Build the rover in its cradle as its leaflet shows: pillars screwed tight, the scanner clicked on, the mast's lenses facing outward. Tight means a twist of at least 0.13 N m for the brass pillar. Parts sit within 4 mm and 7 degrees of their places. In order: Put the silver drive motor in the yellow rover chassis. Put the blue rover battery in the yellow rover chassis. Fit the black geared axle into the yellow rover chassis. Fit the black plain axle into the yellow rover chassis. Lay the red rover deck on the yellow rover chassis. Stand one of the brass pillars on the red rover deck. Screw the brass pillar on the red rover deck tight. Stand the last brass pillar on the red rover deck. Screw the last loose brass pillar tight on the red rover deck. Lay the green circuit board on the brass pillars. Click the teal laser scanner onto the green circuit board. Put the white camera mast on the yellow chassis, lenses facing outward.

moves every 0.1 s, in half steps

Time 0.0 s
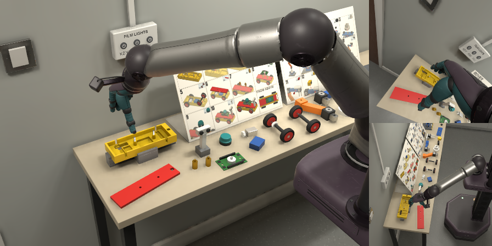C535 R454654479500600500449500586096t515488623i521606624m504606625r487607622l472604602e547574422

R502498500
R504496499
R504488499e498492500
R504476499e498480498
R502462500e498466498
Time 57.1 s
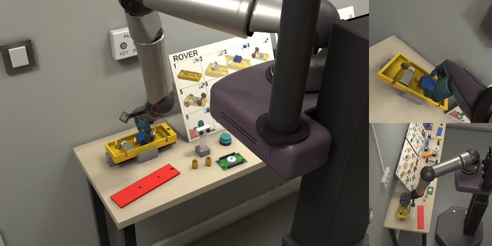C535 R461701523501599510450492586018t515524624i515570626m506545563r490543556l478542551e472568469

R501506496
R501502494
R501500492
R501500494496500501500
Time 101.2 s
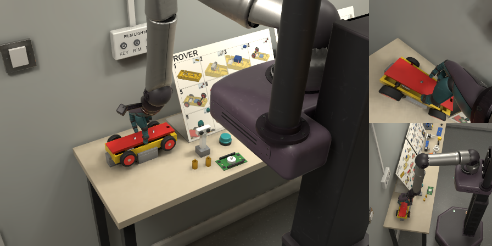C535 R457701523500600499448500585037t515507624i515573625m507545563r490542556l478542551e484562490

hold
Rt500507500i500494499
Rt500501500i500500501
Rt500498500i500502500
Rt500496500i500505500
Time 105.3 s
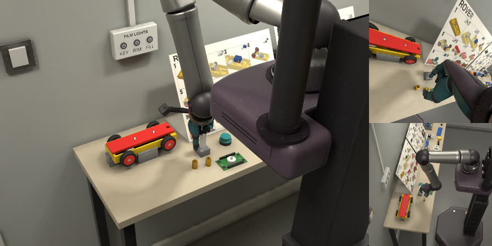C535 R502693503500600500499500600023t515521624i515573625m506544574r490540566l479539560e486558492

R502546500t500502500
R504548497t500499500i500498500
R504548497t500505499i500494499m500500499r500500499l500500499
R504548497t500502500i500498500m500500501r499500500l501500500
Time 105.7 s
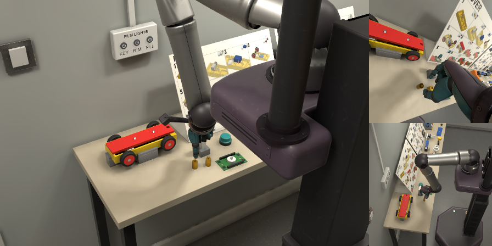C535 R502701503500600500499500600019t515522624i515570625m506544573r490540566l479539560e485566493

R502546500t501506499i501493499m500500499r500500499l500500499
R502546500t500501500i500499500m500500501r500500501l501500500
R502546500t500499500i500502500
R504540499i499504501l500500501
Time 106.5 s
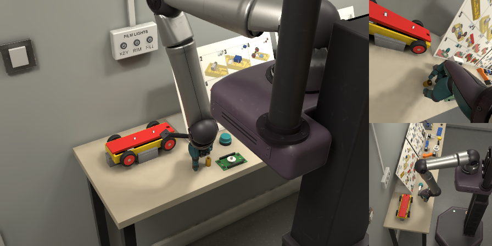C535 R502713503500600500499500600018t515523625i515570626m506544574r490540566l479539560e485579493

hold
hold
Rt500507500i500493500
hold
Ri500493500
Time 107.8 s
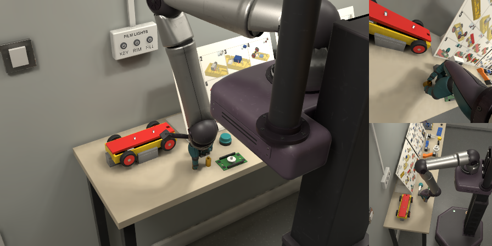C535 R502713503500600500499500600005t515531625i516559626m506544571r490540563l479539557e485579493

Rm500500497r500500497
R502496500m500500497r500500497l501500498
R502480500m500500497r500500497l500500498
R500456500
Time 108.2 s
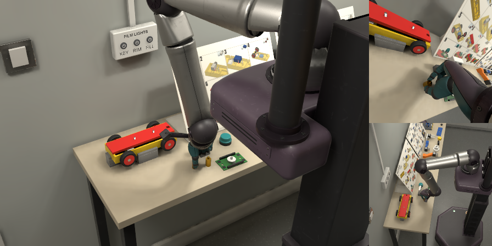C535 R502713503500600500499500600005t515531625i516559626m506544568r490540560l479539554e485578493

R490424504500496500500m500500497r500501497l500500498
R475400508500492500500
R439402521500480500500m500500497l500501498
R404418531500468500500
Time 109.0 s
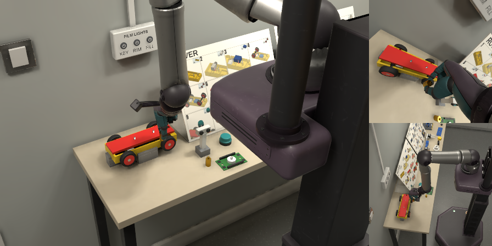C535 R477691511500600500472500596006t515531625i516559626m506545563r490541557l479540551e484552486

R364480544500456502500
R379490539500460502500
R417510527500472502500
R456526516
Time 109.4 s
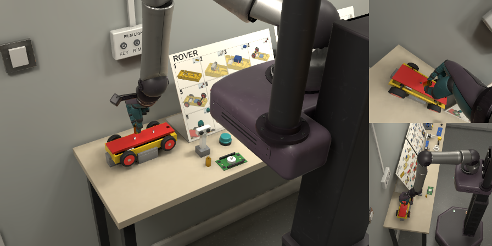C535 R456690518500600500451500587006t516531625i516559626m506545563r490543556l478541551e483551484

R485526505
hold
hold
hold
hold
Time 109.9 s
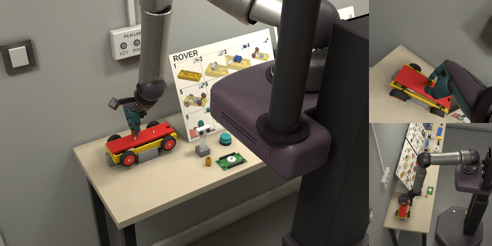C535 R454693519500600500449500586006t516531625i516559626m506545563r490543556l478541551e482555485

R504500499
R502504502
R502506502
R502508502
R504508499
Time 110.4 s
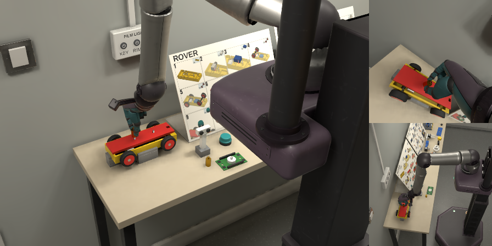C535 R454694519500600500449500586006t516531625i516559626m506545563r490543556l478541551e482556485

R504508499
R502508500
R502508500
R502506500
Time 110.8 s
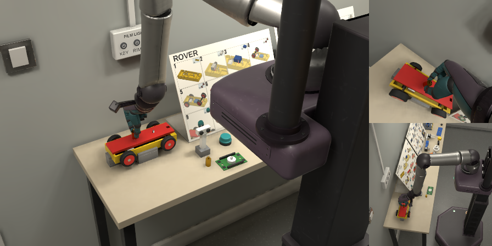C535 R454696519500600500449500586006t516531625i516559626m506545563r490543556l478541551e482558486

hold
hold
Rt501510497i502491497m500500501
Rt500500499i500501499m500500502r500499501l500500501
Rt500495500i500505500m500500503r500499502l500499502
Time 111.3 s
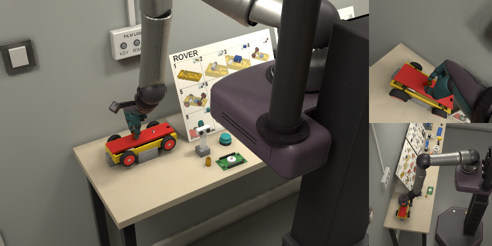C535 R454696519500600500449500586007t516531624i516560625m506545565r490542556l478541552e482558486

Rt497496500i503504500r500499503
Rt492499500i508501500m500500502l501499502
Rt488503500i511496500m500500502r500500502l501500502
Rt488506500i510494500
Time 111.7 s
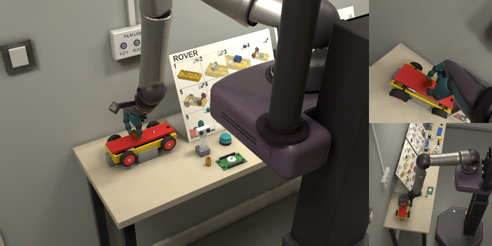C535 R454696519500600500449500586009t506529624i525561626m506545567r490542559l479540554e482558486

Rt495507500i505493500m500500502r500500501
Rt503509500i499491499r500500501l500500501
Rt508511499i494489497
Rt510507499r500500501l500500501
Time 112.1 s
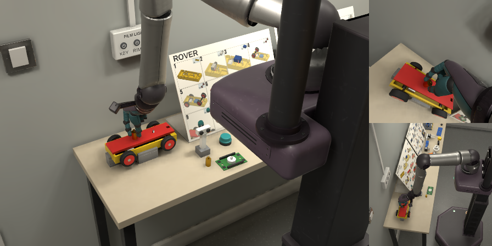C535 R454696519500600500449500586000t505536625i527555626m506545569r490542561l478540555e482558486

Ri495492497
Rt509506499i496492497m500500501
Rt509507499i495492497
Rt510508498i495492496
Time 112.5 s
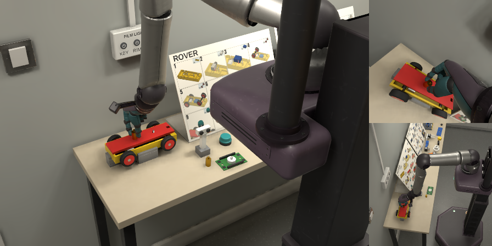C535 R454696519500600500449500586002t507534625i523557626m506545570r490542561l478540556e482558486

Rt510508497i495491496r500500501
Rt510510497i496490496
Rt510511496i497489496
Ri498489496l501500501
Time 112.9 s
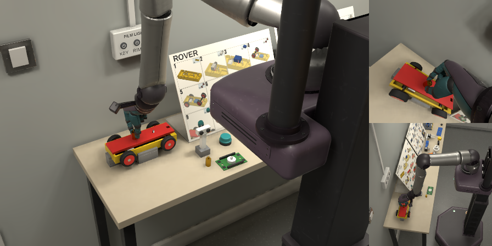C535 R454696520500600500449500586005t514532625i517559626m506545570r490542562l478540556e482558486

Rt504500500i498500500
Rt503498500i499503500
Rt502496500i500505500
Rt499496499
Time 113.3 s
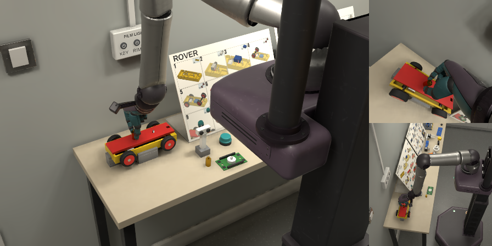C535 R454696519500600500449500586010t517529625i516562626m506545570r490542562l479540557e482558486

Rt493498500i505502500
Rt488502500i510498500
Rt487506500i512494500
Rt491507499i508493499
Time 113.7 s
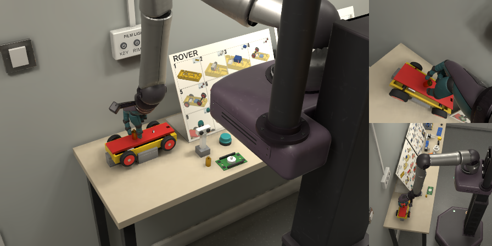C535 R454696519500600500449500586009t506529625i525561626m506545570r490542562l479540557e482558486

Rt499509500i501492499
Rt507511499i496490497
Rt509511499i494488497
Rt509506499i495492497
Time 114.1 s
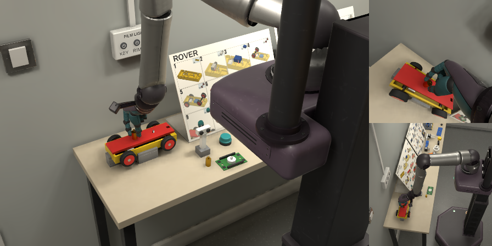C535 R454696519500600500449500586000t505537625i526555626m506545570r490542562l479540557e482558486

Rt509505499
Rt510506499i496492497
Rt510507498i496492496
Rt510508497i495491496
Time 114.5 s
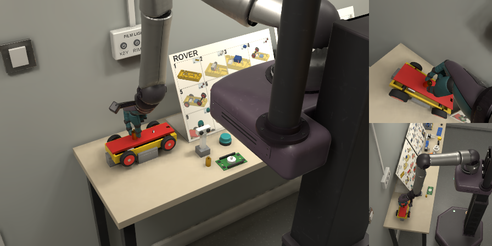C535 R454696520500600500449500586001t507535625i524557626m506545570r490542562l479540557e482558486

Rt511509497i495491496
hold
Rt510511497i498489497
hold
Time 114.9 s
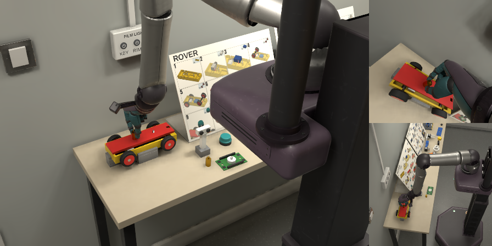C535 R454696519500600500449500586005t514532625i517559626m506545570r490542562l479540557e482558486

Rt504499500i498501500
Rt502496499i498504499
Rt501495499i499505499
Rt497497500i503503500
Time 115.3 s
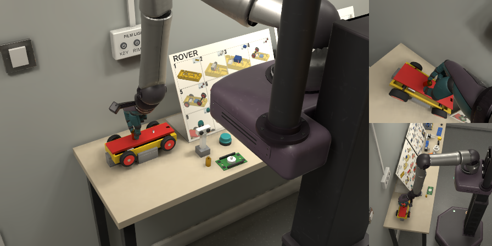C535 R454696519500600500449500586011t516528624i515563625m507545570r490542562l479540557e482558486

Rt490500500i508500500
Rt486505500i512496500
Rt488507500i510494500
Rt496508500i504493499
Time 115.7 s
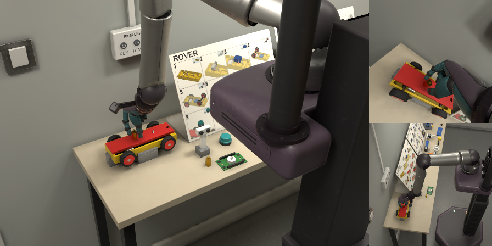C535 R454696519500600500449500586005t502532625i528559626m506545570r490542562l479540557e482558486

Rt505510499i498490498
Rt509512499i494488497
Rt510507499i495491497
hold
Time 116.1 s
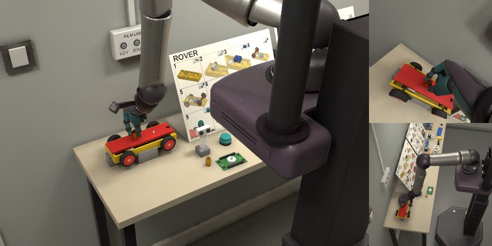C535 R454696519500600500449500586000t505536625i526555626m506545570r490542562l479540557e482558486

Rt510506499i496492497
Rt509506498i495492496
Rt510507497i495492496
Rt510508497i495491496
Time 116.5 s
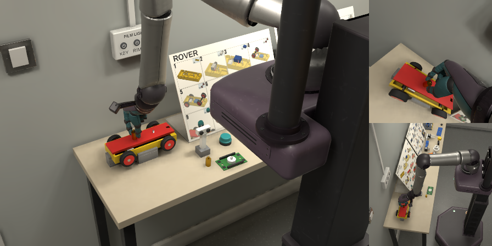C535 R454696519500600500449500586003t509534625i522558626m506545570r490542562l479540557e482558486

Rt510509497i496490496
Ri496490497
Rt508512497
Rt504500500i498501500
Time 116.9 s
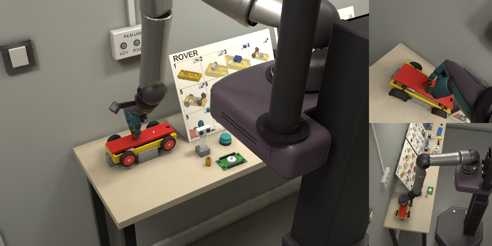C535 R454696519500600500449500586005t514532625i516559626m506545570r490542562l479540557e482558486

Rt503497500i500503500
Rt502495500i499505500
Rt499496500i502503500
Rt492499500i506501500
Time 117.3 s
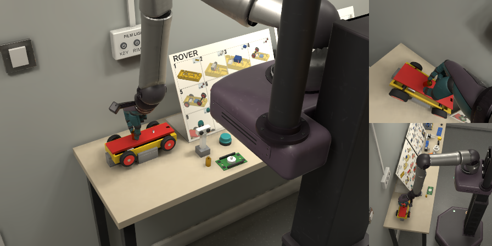C535 R454696519500600500449500586012t516527625i516563626m506545570r490542562l479540557e482558486

Rt487503500i511497500
Rt487506500i512495500
Rt493508499i507493499
Rt501509499i500491498
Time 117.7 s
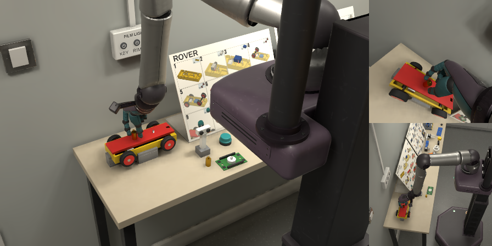C535 R454696519500600500449500586005t502532625i529559626m506545570r490542562l479540557e482558486

Rt508511498i495489497
Rt509511499i494489497
Rt509506500i495492498
Rt509506499i495492497
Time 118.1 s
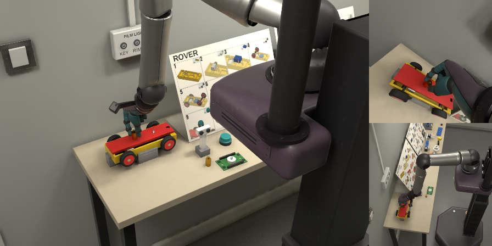C535 R454696519500600500449500586000t506536625i525556626m506545570r490542562l479540557e482558486

Rt510506498
Rt510507498i495492496
Rt510508497i495491496
Rt510509497i495491496
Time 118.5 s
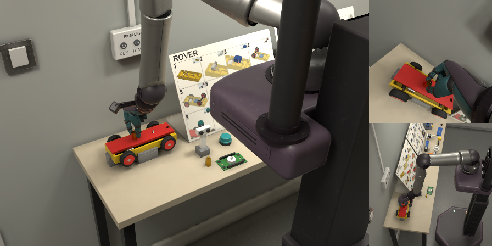C535 R454696519500600500449500586003t509534625i521558626m506545570r490542562l479540557e482558486

Rt510510497i496490496
Rt509511497
hold
Rt503498500i499502500
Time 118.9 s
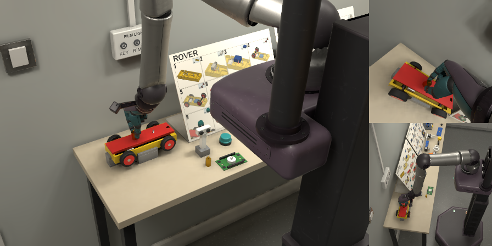C535 R454696520500600500449500586005t514532625i516559626m506545570r490542562l479540557e482558486

Rt503495500i500505500
Rt501495500
Rt496497500i505503500
Rt489501500i509499500
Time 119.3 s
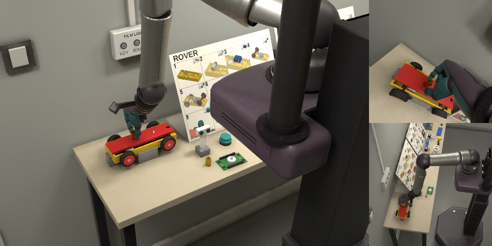C535 R454696519500600500449500586012t514527625i518564626m506545570r490542562l479540557e482558486

Rt486505500i512495500
Rt490507500i509493500
Rt498509499i503492499
Rt506511499i497490498
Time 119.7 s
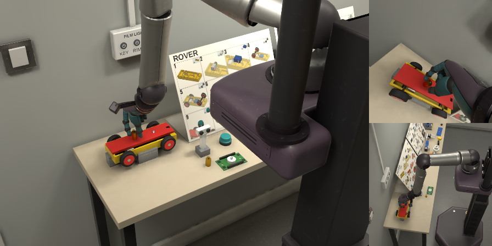C535 R454696519500600500449500586001t503535625i528556626m506545570r490542562l479540557e482558486

Rt509512498i494488496
Rt509506499i494491497
Ri495492497
Rt509506499i495492497
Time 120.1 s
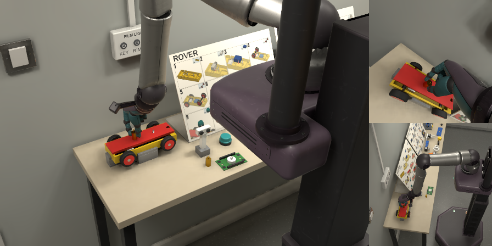C535 R454696519500600500449500586000t506535625i525556626m506545570r490542562l479540557e482558486

Rt510507498
Rt510508497i495492496
Rt511509497i495491496
Ri495490496
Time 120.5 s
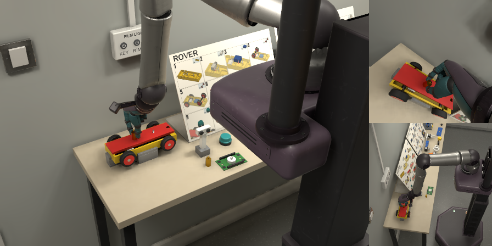C535 R454696519500600500449500586004t511532625i520558626m506545570r490542562l479540557e482558486

Rt509511497
hold
Rt504499500i499501500
Rt503496500i499504500
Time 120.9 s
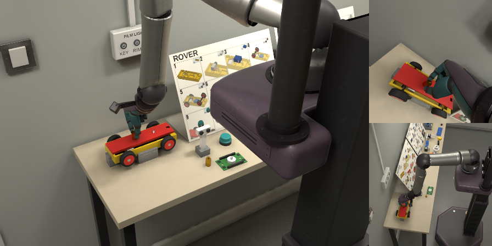C535 R454696519500600500449500586007t515531625i516560626m506545570r490542562l479540557e482558486

Rt502495500i499505500
Rt498497499i502503499
Rt491500500i507500500
Rt487504500i512496500
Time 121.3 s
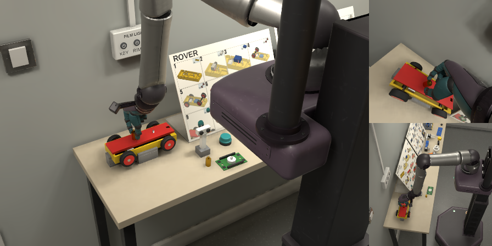C535 R454696519500600500449500586012t514527625i518563626m506545570r490542562l479540557e482558486

Rt487506500i511494500
Rt494508499i505493499
Rt502510499i498491498
Rt508511498i494489497
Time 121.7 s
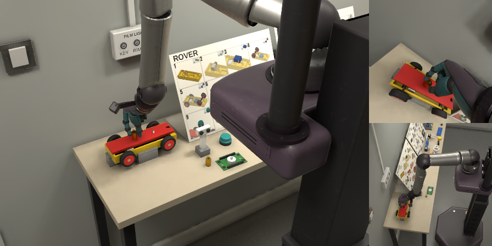C535 R454696519500600500449500586000t503535624i528556625m506545570r490542562l479540557e482558486

Rt511507500
hold
Rt509506499i496492497
Rt509507498i495492497
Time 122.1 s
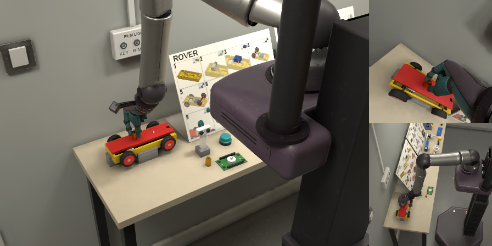C535 R454696520500600500449500586000t506536625i525556626m506545570r490542562l479540557e482558486

Rt510507497
Rt510508497i495491496
Rt511509497i496490496
Ri496490496
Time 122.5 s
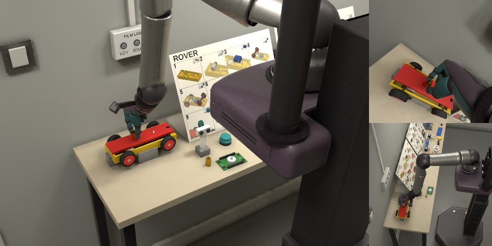C535 R454696520500600500449500586004t511532625i519558626m506545570r490542562l479540557e482558486

hold
Rt504500500i498501500
Rt503497500i499503500
Rt503495500i500505500
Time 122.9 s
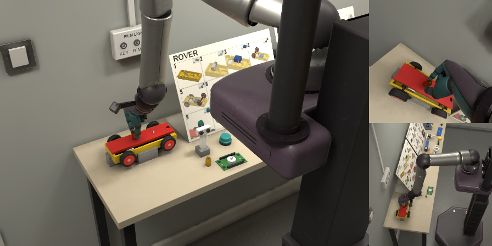C535 R454696519500600500449500586008t516530625i515561626m506545570r490542562l479540557e482558486

Rt501496500
Rt494498500i506502500
Rt488503500i510498500
Rt486506500i512494500
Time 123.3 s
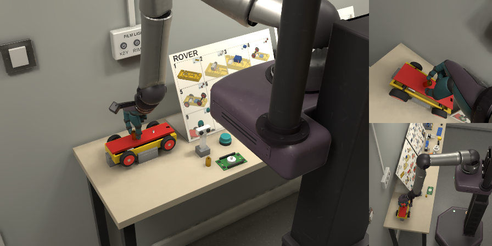C535 R454696519500600500449500586012t511527625i521563626m506545570r490542562l479540557e482558486

Rt491507499i508493499
Rt499509499i501492499
Rt507511499i496490498
Rt509511499i494488497
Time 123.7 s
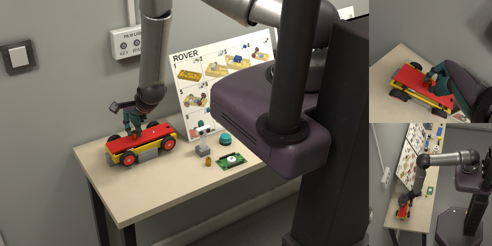C535 R454696519500600500449500586000t504537624i527555626m506545570r490542562l479540557e482558486

Rt509506499i495491497
Rt509505499i495492497
Rt509506498
Rt510507498i495492496
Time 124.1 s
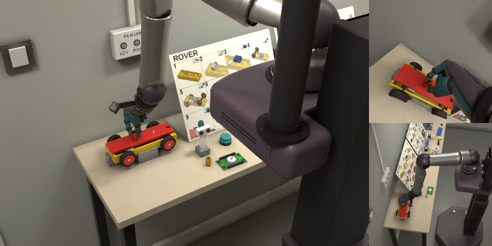C535 R454696520500600500449500586001t506535625i524556626m506545570r490542562l479540557e482558486

Rt510508498i495491496
Rt511509497
Rt510510497i496490496
Rt509511496
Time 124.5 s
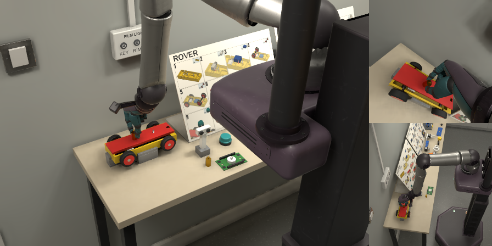C535 R454696519500600500449500586005t513532625i517559626m506545570r490542562l479540557e482558486

hold
Rt503499500i499501500
Rt502495500i499504500
Ri499505500
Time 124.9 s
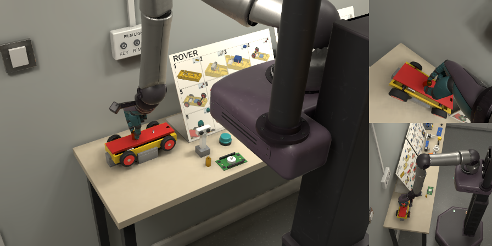C535 R454696519500600500449500586009t516529625i515561626m506545570r490542562l479540557e482558486

Rt497497500i503503500
Rt491501500i509500500
Rt486504500i512496500
Rt488506500i511494500
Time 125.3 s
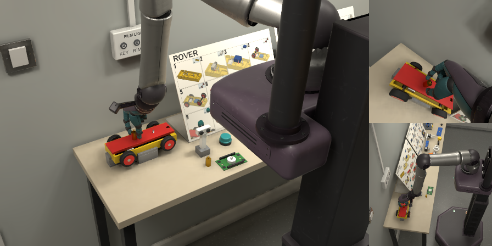C535 R454696519500600500449500586009t505529625i526561626m506545570r490542562l479540557e482558486

Rt496508500i504493499
Rt504510499i497490498
Rt509512498i494488496
Rt510507499i495491497
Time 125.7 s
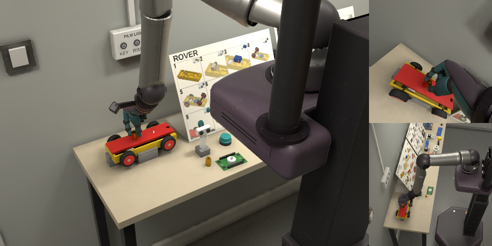C535 R454696519500600500449500586000t505537624i526555626m506545570r490542562l479540557e482558486

hold
Rt509505499i495492497
Rt509506498
Rt510507497i495492496
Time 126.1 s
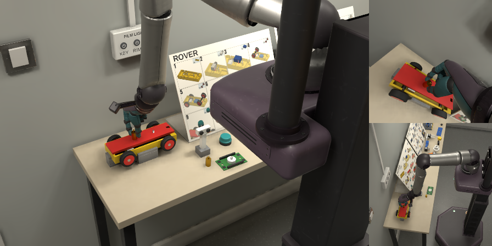C535 R454696520500600500449500586002t508534625i523557626m506545570r490542562l479540557e482558486

Rt510508497i495491496
Rt510509497i495490496
Rt509511497
Rt508512497
